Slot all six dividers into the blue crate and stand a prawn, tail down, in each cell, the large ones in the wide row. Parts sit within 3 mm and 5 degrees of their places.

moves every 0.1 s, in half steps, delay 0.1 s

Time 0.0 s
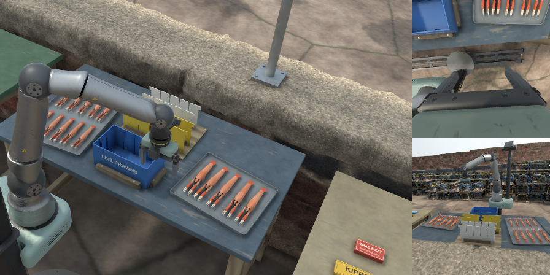C542 R491783518500600500590500456110e405697511

hold
R500494500
R500482500e500482500
R500466500e500464500
R500454500e500456500
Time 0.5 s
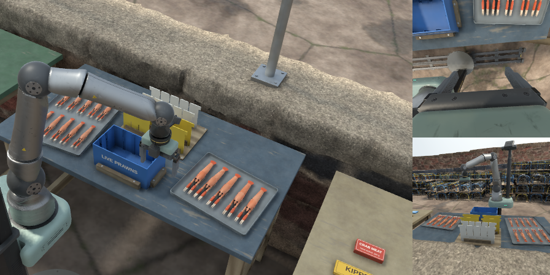C542 R491780518500600500590500456110e404696511

R500448500e499458499
R500452500e499460499
R500462500e500460500
R500464500e500460500
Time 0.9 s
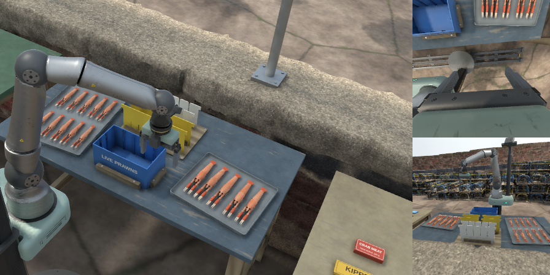C542 R491769518500600500590500456110e404686510

R500466500e501460501
R500478500e503466503
R500494500
hold
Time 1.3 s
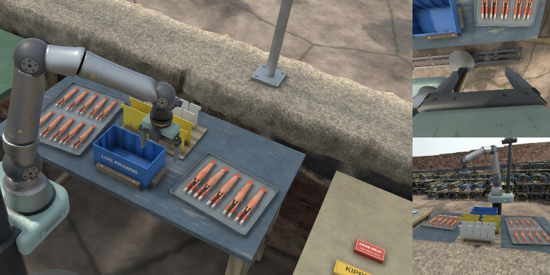C542 R491763518500600500590500456110e404678511

hold
hold
hold
B500496500
B500484500
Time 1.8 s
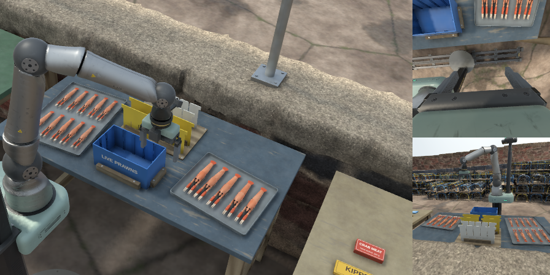C542 R491764518500600500590500456110e405678511

B500468500
B500455500
B500451500
B500456500
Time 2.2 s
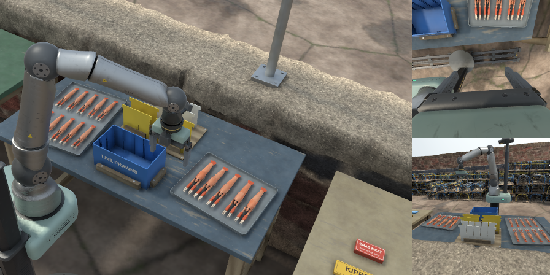C542 R502763512500600500590500456110e415678505

B500467500
B500484500
hold
hold
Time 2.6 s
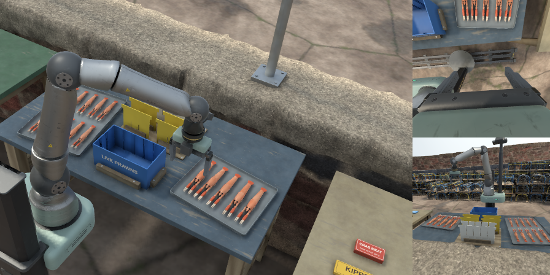C542 R516764505500600500590500456110e429678499

hold
hold
hold
hold
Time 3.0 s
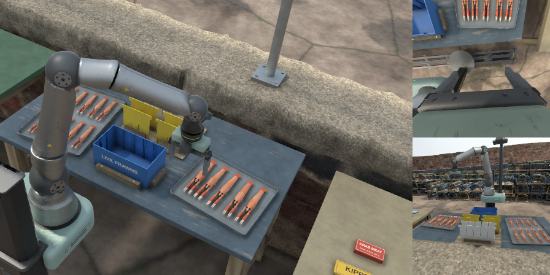C542 R514763506500600500590500456110e428678499

hold
R496496524500498500500
R492494551500494500500
R487502577500484500500
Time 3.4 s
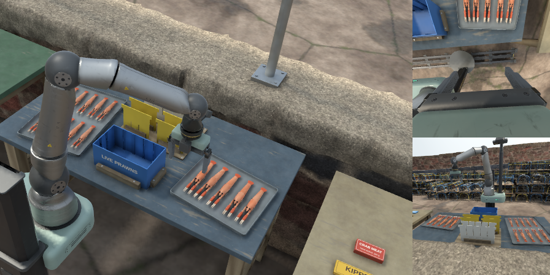C542 R514763510500600500590500457110e428678499

R483514595500476500500
R482524605500470500500
R484528606500466500497
R484528604500466500500
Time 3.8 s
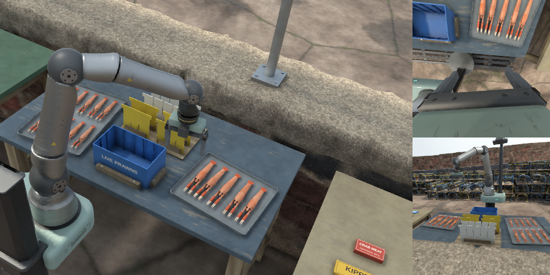C542 R510766531500600500597500475110e428678504

R484530604500468500487
R484530604501468501500
R484532604501466501487
R483532601501466499500
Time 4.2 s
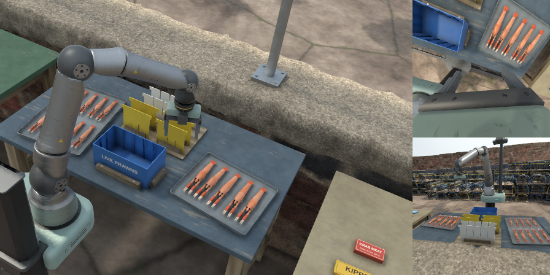C542 R507773554499600500600501500084e432681513

R483534601501466499488
R483534601500466500500
R485534602500468500487
R484536604503468500500
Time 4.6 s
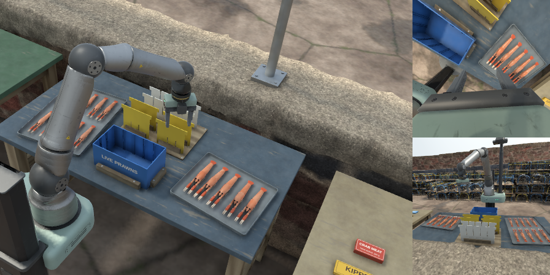C542 R503781576500600499596500526059e436686524

R483536601503466500488
R485536599500466500500
R483538601500468500488
R484538601501468499500
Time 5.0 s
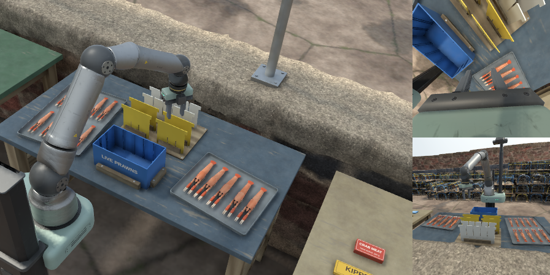C542 R499789599500600499587501550034e441694537

R485538599501466499495e511554563
R483540598500466500500
R482542599500468500500
R485542599503468500500
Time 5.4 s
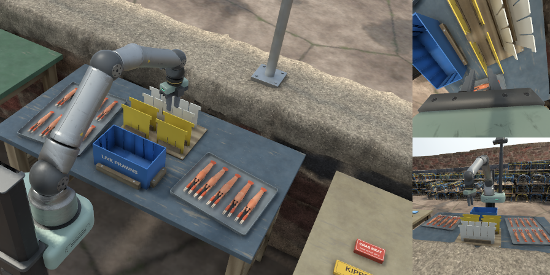C542 R496797621500600499571501570028e444707551

R485544599503466500500
R485548596500468500500
R486548592500470500500
R489544575501480499500
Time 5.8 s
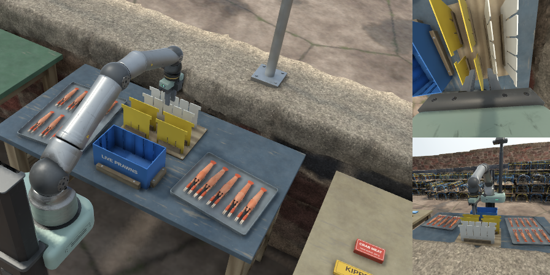C542 R492808642500600499552501586028e448726564

R491536555503490500500
R495524531
R499514513
R500504503
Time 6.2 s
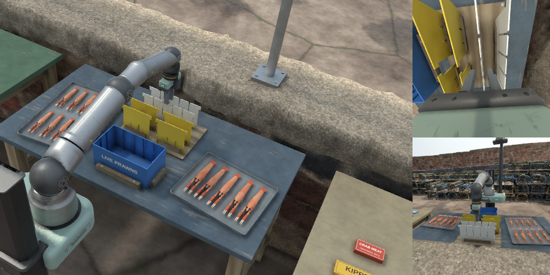C542 R490815652500600500545500589028e450746572

hold
R501500501
hold
hold
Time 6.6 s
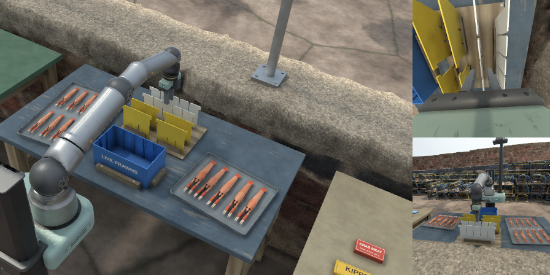C542 R490815653500600500545500589028e450747572

hold
R500522500500498500500
R500542500
R499544501
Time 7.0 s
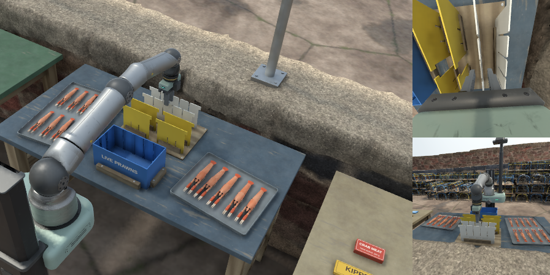C542 R490818653500600500544500590028e450747573

R499530501
R500516500
hold
hold
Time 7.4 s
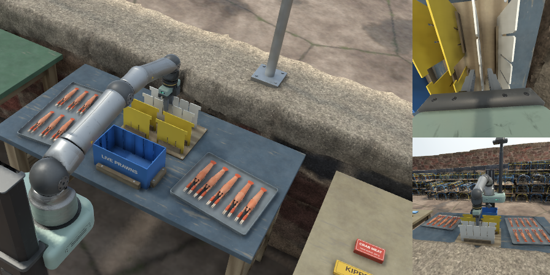C542 R490824653500600500544500590028e450750573

R500498500500500500472
hold
hold
hold
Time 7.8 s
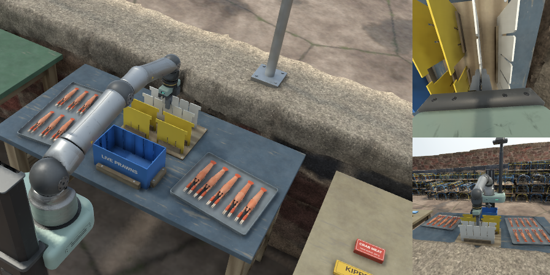C542 R490824653500600500544500590002e450750573

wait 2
R500480500
R500458500
R499434499
R499418496
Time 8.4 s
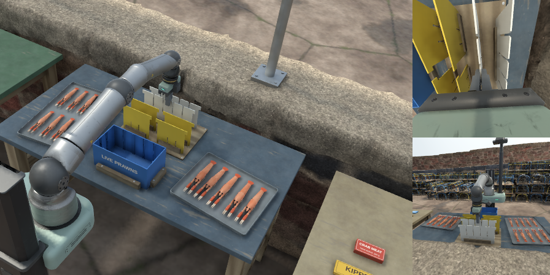C542 R490817653500600500544500590002e450748573

R493404487
R488398475
R479402461
R474410447
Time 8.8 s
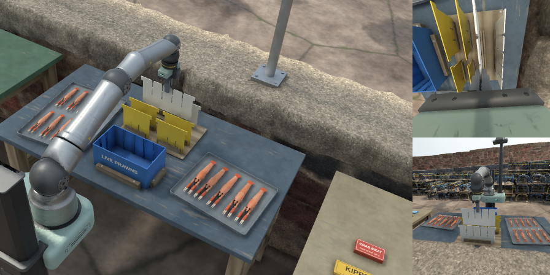C542 R488796649500600500544500590002e448736569

R466422434
R462434424e456390436
R459448416
R454460409
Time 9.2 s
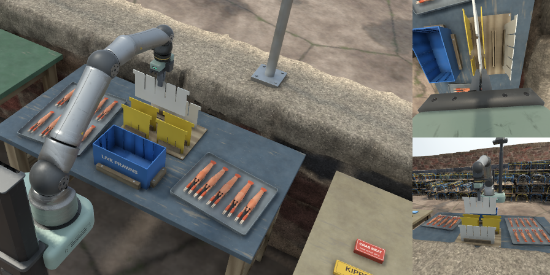C542 R481780634500600501544499590002e440710556

R453474405
R452486403
R452498403
R452506403
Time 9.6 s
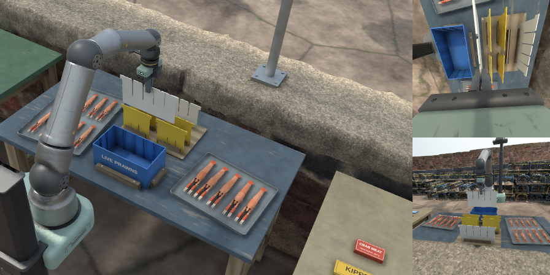C542 R470776613500600501544499590002e431692538

R453516405
R453526405
R454538409
R459548419
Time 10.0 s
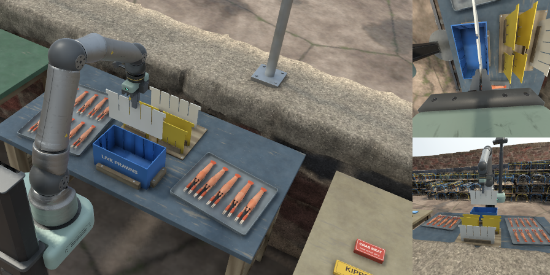C542 R460780592500600501544499590002e424682521

R471554441
R481550462
R491536480
R497520494
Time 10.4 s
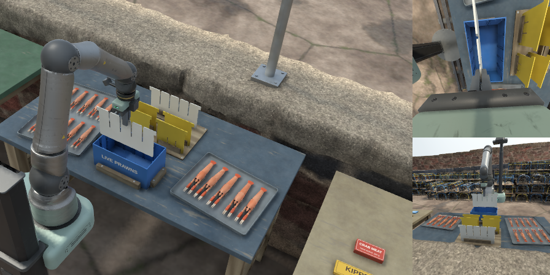C542 R454791580500600500544500590002e421679515

R500508500
hold
hold
hold
hold
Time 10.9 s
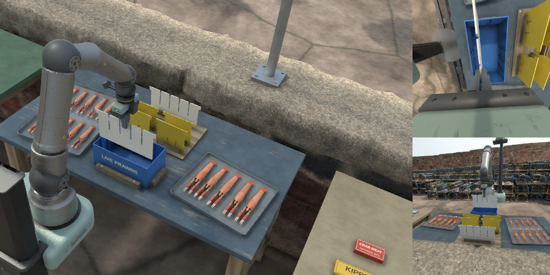C542 R454793580500600500544500590002e421680516

R501512499
R501526499
R500534500
R500538500
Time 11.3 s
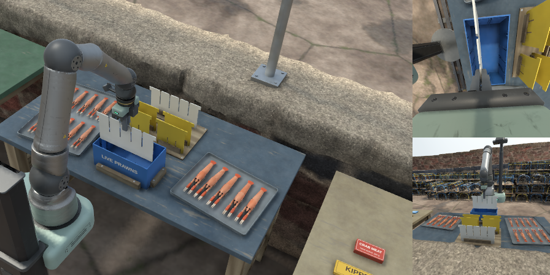C542 R454797580500600500544500590002e422680517

R499554499
R500570500
R500578500
R500576500
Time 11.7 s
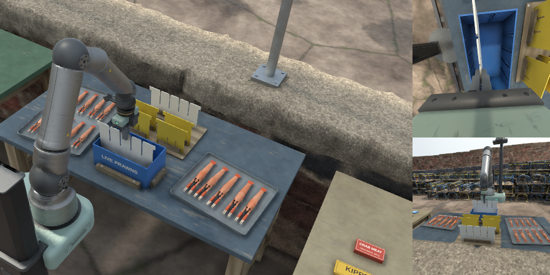C542 R454810580500600500544500590003e425683525

R500564500
R500548500e508522535
R500532500e502514524
R500520500
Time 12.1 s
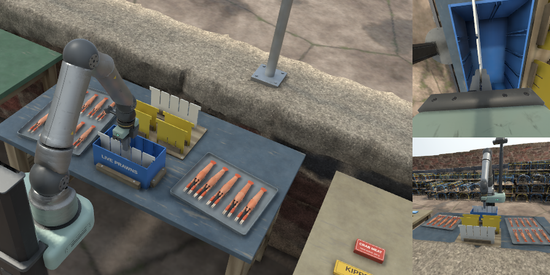C542 R454823580499600500544500590003e430689535

hold
hold
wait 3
R500502500500500500526
hold
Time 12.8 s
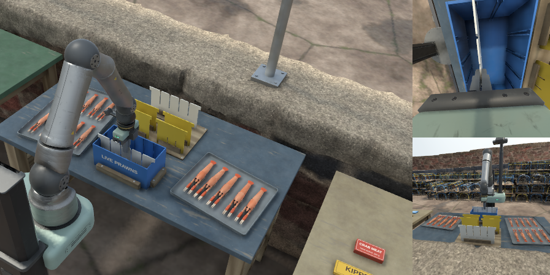C542 R454825579500600500544500590003e430690536

hold
hold
hold
hold
R500474500
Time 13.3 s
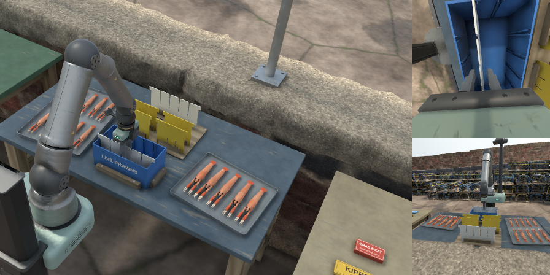C542 R454825579500600500544500590029e430690537

R501446504
R510434521501500499500
R522436546504500499500
R535446570506500497500
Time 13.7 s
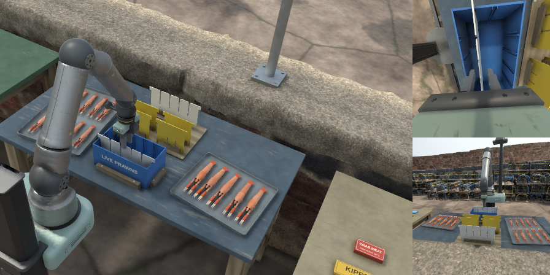C542 R455815581500600501544499590029e427687531

R544462587507500496500
R547478598507500496500
R549486600508500497500
R550490598508500497500
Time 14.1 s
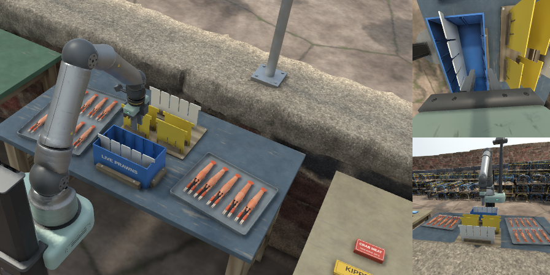C542 R464806600503600505544494589029e430690535

R550494598510500496500
R549498600508500494500
R549500600508500494500
R549504600510500496500e522560558
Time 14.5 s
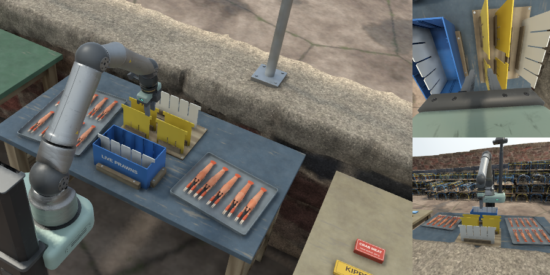C542 R475805621506599511544488589029e436699547

R550506598510500496500
R549510600510500496500
R551514599510502496500
R550518598510502496500
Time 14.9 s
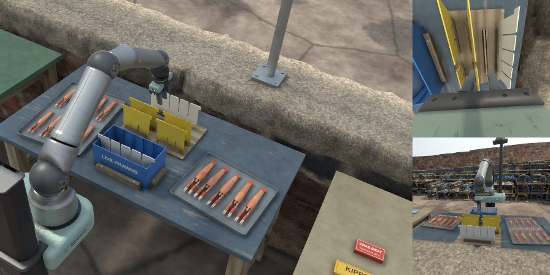C542 R486806643508598517543481588029e441714559

R547522595507500496500
R538528578506500497500
R527530556506500497500
R515520531
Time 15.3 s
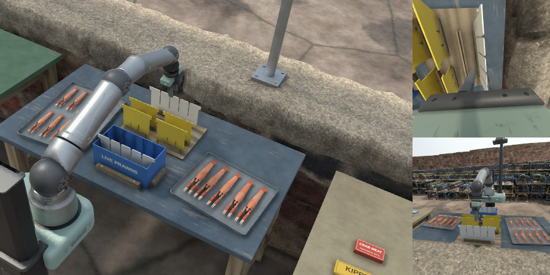C542 R496811663511597522543476587029e448740571

R506512511
R503506503
hold
hold
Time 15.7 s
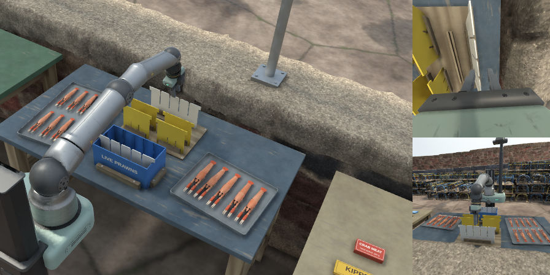C542 R498814667512597523543474586029e450749573

hold
hold
hold
R499522501
R499544501
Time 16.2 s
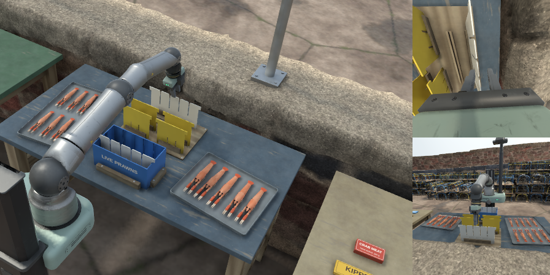C542 R498814667512596524543474586029e450749573

R499544501
R500528500
R500516500
hold
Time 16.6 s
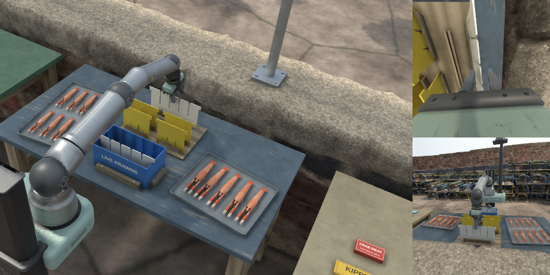C542 R497822667512596523543474586029e450752574

hold
R500498500500500500472
R500500500
hold
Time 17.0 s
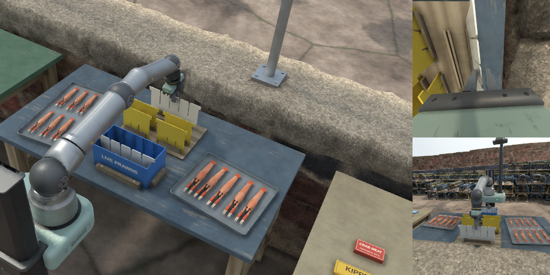C542 R497823667512597523543474586009e450753574

hold
hold
hold
R501488504
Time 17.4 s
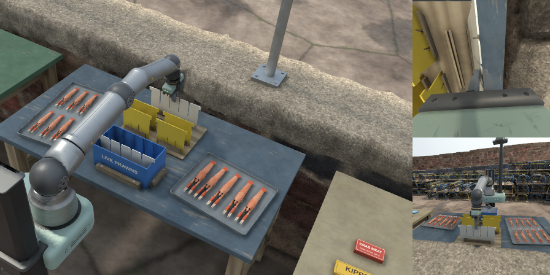C542 R497823667511597522543475587008e450753574

R501476504
R501470501500500500500
R499474496499500501500
R496482487494500503500
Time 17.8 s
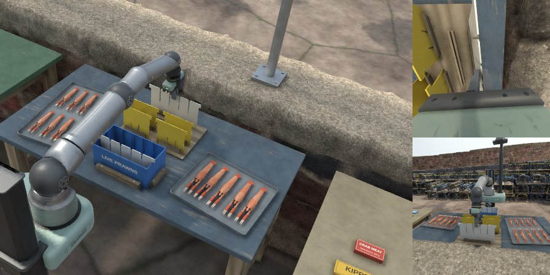C542 R497819666510597520543477587007e450753574

R491480480493500504500
R493466485
R494444492
R496422493506500497500
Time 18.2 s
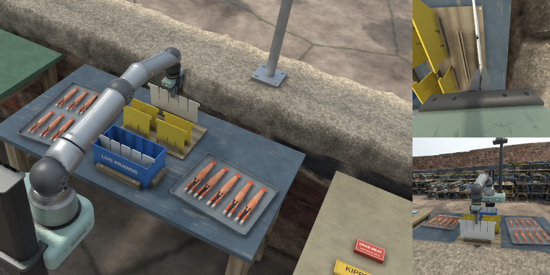C542 R495813663508598516544482588003e450748573

R494414489
R488408475500500500500
R479412461496500501500
R469426440494500503500
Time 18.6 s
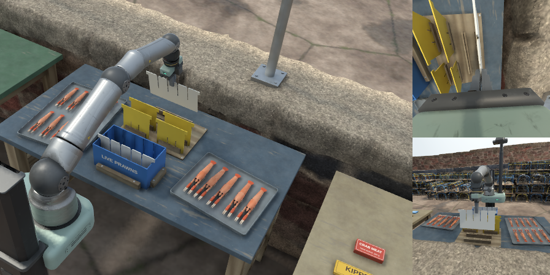C542 R493794658509598518544480588003e447733568

R462444422493500504500e462392447
R456462410492500503500e458398440
R453476408492500503500e462410436
R452486403492500503500
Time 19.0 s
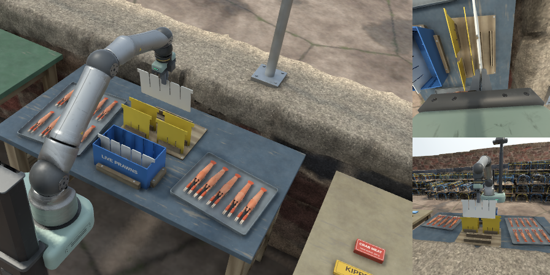C542 R484783641507599513544485589003e440710557

R451492400493500504500
R450500402492500506500
R452504403490500504500
R453510405492500503500
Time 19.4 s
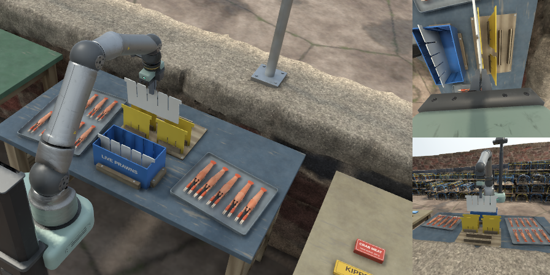C542 R474782619504600508545491589003e432694541

R452516403493498504500
R453522405493498504500
R456526410492500503500
R465530430
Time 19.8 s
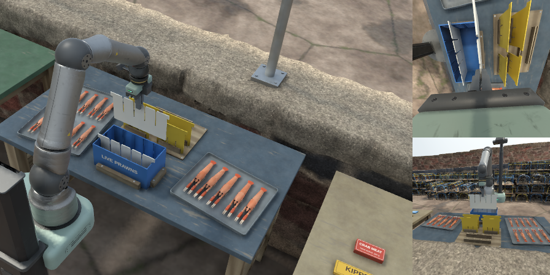C542 R463786598501600503544497590003e426685527

R476530452496500501500
R488522475497500503500
R496514490
hold
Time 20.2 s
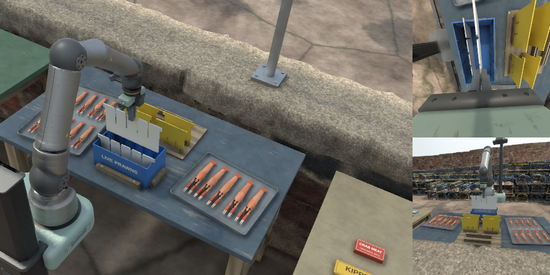C542 R459791589500600500544500590003e424682522

hold
hold
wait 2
R500512500
R500526500
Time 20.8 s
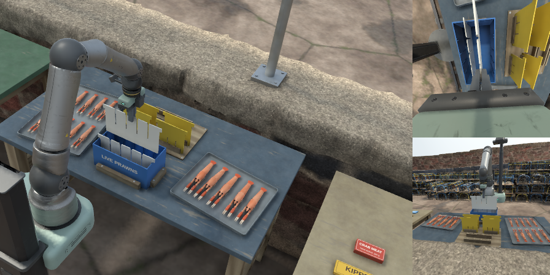C542 R459792589500600500544500590003e424682522

R500536500
R500542500
R500554500
R500570500
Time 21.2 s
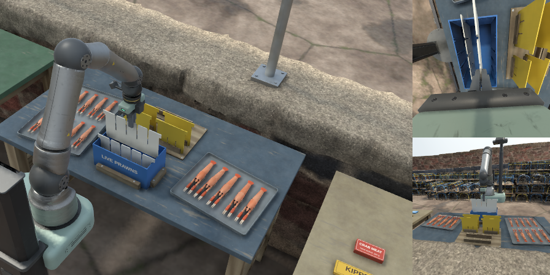C542 R459801589500600500544500590003e426684526

R500576500e514526546
R500574500
R500562500
R500546500
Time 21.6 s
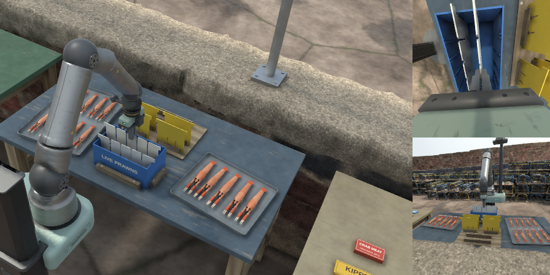C542 R459817589500600500544500590003e429690536

R500530500
R500520500
R500510500
hold
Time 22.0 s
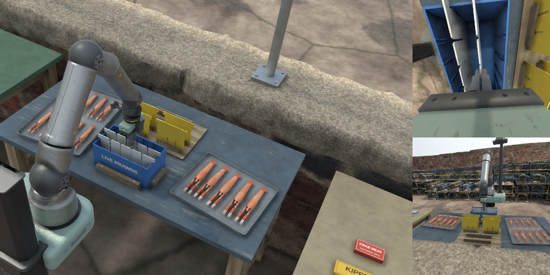C542 R459823589500600500544500590003e432693540

hold
hold
hold
R500502500500500500526
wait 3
